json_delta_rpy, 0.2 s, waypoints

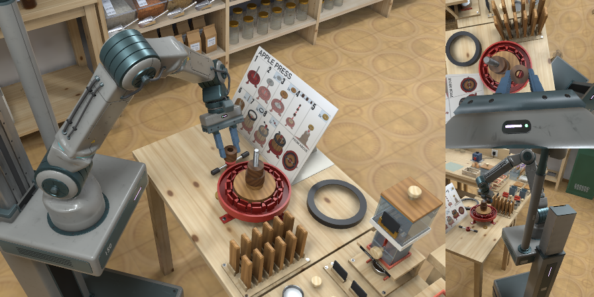R 419 251 1020, 34 -36 -87, -73 -69 0, 35. Base. Camera 647 -653 1936, -19 69 -70, 97 26 0

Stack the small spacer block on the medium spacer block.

{"arm": {"position": {"x": 37.4, "y": 10.1, "z": 43.9}, "rotation": {"roll": 0.1, "pitch": -0.5, "yaw": 3.0}, "grip": 0.00}, "base": {"forward": -0.2, "left": 0.0, "turn_left": 0.0}}
